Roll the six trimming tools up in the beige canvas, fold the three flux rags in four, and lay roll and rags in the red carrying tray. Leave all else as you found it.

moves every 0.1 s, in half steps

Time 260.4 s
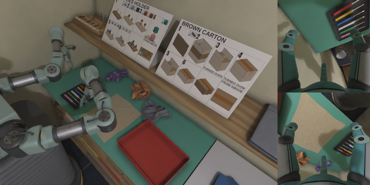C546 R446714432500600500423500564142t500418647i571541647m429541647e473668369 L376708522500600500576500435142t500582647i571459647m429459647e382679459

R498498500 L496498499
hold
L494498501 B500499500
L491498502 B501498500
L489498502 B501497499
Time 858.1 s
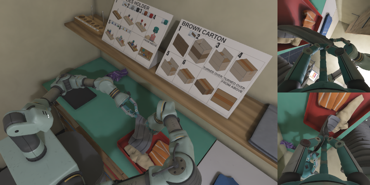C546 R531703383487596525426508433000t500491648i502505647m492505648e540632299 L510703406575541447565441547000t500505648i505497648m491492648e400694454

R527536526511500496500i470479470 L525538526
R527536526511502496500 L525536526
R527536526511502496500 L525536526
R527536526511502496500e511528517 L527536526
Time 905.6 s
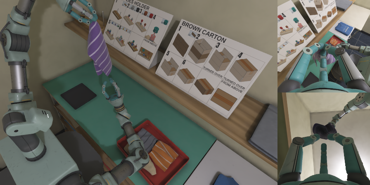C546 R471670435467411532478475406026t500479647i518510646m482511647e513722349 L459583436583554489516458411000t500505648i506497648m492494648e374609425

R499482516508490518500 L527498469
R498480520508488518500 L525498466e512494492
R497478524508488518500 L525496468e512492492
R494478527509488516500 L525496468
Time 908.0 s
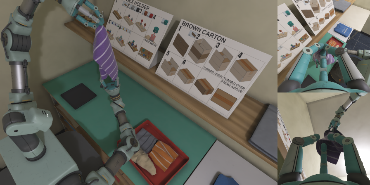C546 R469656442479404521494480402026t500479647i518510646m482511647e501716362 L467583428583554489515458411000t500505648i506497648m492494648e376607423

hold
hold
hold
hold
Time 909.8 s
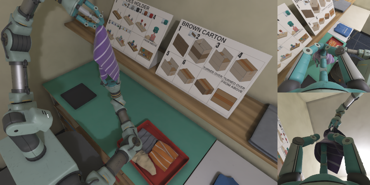C546 R470649441479404521494480402026t500479647i518510646m482511647e504712362 L467583428583554489515458411000t500505648i506497648m492494648e376607423

R498476491
R498480491
hold
hold
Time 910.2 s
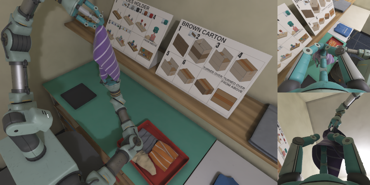C546 R470646440479404521494480402026t500479647i518510646m482511647e505711362 L467583428583554489515458411000t500505648i506497648m492494648e377607423

hold
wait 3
Rt500505500i496498500m504497500
hold
Rt500505500i496498500m504497500
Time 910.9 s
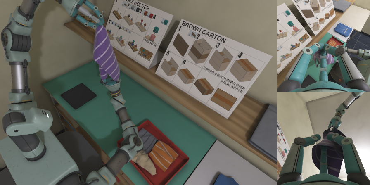C546 R470646440479404521494480402019t500483647i516509647m485509647e505711361 L467583428583554489515458411000t500505648i506497648m492494648e377607423

Rt500505500i496498500m505497500
Rt500505500i496498500m505498500
Rt500505500i496498500m505497500
Rt500505500i496497500m505497500
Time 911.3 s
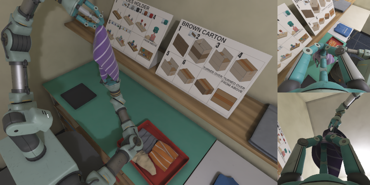C546 R470646440479404521494480402008t500489647i511507647m490506647e505711361 L467583428583554489515458411000t500505648i506497648m492494648e377607423

Rt500505500i496497500m505497500
Rt500505500i495497500m506497499
Rt500507499i494497499m507496498
Rt500508499i493497499m503498498
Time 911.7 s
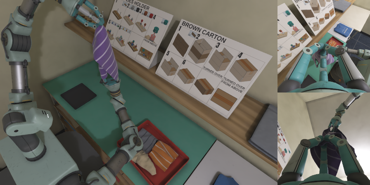C546 R470646440479404521494480402004t500491648i509504648m491506649e505711361 L467583428583554489515458411000t500505648i506497648m492494648e377607423

Rt500503499i492496499
Rt500502498
Rt500511494i489495493m513490492
Rt500522488i478488482m525484482
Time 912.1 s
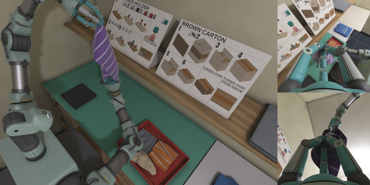C546 R470646440479404521494480402001t500493648i505502649m490507649e505711361 L467583428583554489515458411000t500505648i506497648m492494648e377607423

Rt500530480i469483470m535479470
Rt500530479i468482469m536477468
hold
R501496496
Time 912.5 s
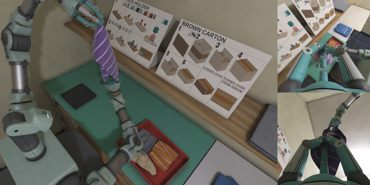C546 R470646440479404521494480402000t500494648i505503647m491508648e505711361 L467583428583554489516458411000t500505648i506497648m492494648e377607423

hold
hold
hold
hold
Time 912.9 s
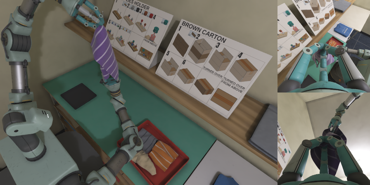C546 R470646440479404521494480402000t500494648i505503647m491508648e505711361 L467583428583554489515458411000t500505648i506497648m492494648e377607423

hold
hold
hold
hold
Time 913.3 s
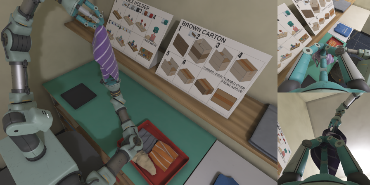C546 R470645440479404521494480402000t500494648i505503647m491508648e505711362 L467583428583554489516458411000t500505648i506497648m492494648e377607423

hold
hold
hold
hold
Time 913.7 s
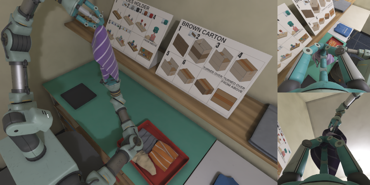C546 R470646440479404521494480402000t500494648i505503647m491508648e505711362 L467583428583554489515458411000t500505648i506497648m492494648e377607423

hold
hold
hold
hold
hold
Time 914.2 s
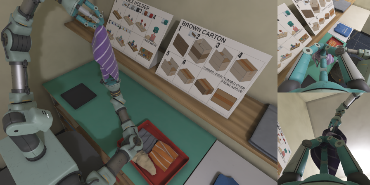C546 R470646440479404521494480402000t500494648i505503647m491508648e505711362 L467583428583554489516458411000t500505648i506497648m492494648e377607423

hold
hold
hold
R501496494502508498500
R502496492505516495500
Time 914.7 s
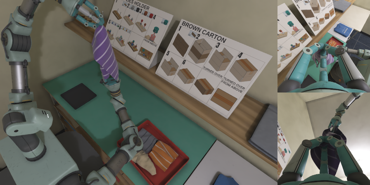C546 R470645440479404521493481402000t500494648i505503647m491508648e505711361 L467583428583554489515458411000t500505648i506497648m492494648e377607423

R504498491506528493500
R504498489506536491500 L498498498500502500500
R507498487508542489500
R507498487509546488500
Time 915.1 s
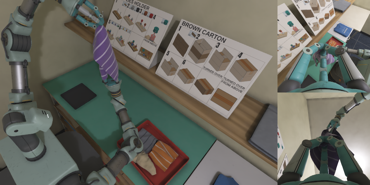C546 R471646439478405521475484405000t500494648i505503647m491508648e505714360 L467583428583554488515457411000t500505648i506497648m492494648e377607423

R507498487509546488500 L500498498
R507498487509546488500 L500498498500502500500
R505498487509546488500e504514489 L498498498
R507498487509546488500 L498498498
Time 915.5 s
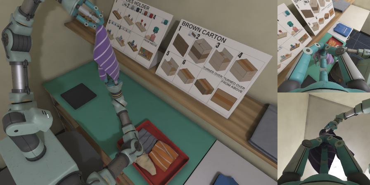C546 R472646437477405522450492414000t500494648i505503647m492508648e506717358 L467583429583554487514457411000t500505648i506497648m492494648e377607423

R505498487509546488500 L498498498
R505498487509544488500 L498498500500502500500
R505498487509544486500
R507498487510542484500 L498498500
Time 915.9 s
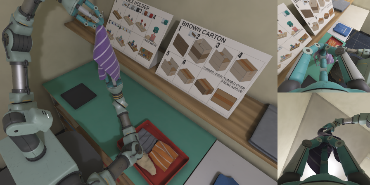C546 R473646436476406524429500429000t500494648i505503647m492508648e506720356 L466583429583554487514457411000t500505648i506497648m492494648e377607423

R507498487510544484500 L500498500502502500500
R507498487510542484500
R505498487510544482500 L500498498
R505498487510542482500 L498498498500502500500
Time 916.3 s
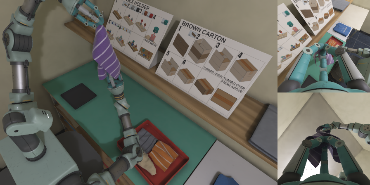C546 R474646434473407525415511448000t500495647i505503647m492508648e506722355 L466583430583554486513458410000t500505648i506497648m492494648e377607424

R505498487510544482500 L498498500
R505496487512544482500 L498498500
R505496487512544482500e506506491 L498498500
R505496487512544482500 L498498500500502500500
